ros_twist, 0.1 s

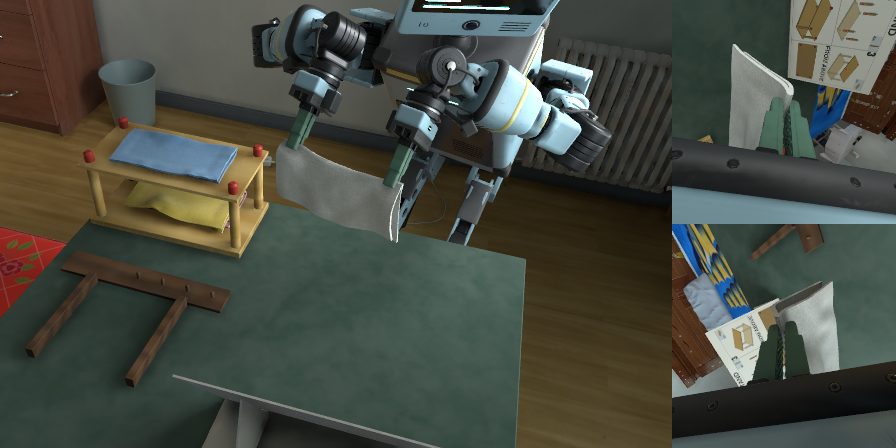R 673 -105 332, 64 -4 -77, -77 0 -64, 5. L 676 94 332, 64 -3 -77, 77 -1 64, 5. Base. Camera 1518 407 981, -69 -34 -65, -49 87 7

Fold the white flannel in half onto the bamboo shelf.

right_twist: {linear: {x: 0.000, y: 0.000, z: 0.000}, angular: {x: 0.00, y: 0.00, z: 0.00}}
right_gripper: {position: 0.000}
left_twist: {linear: {x: 0.000, y: 0.000, z: 0.000}, angular: {x: 0.00, y: 0.00, z: 0.00}}
left_gripper: {position: 0.000}
cmd_vel: {linear: {x: -0.006, y: -0.094}, angular: {z: 0.04}}
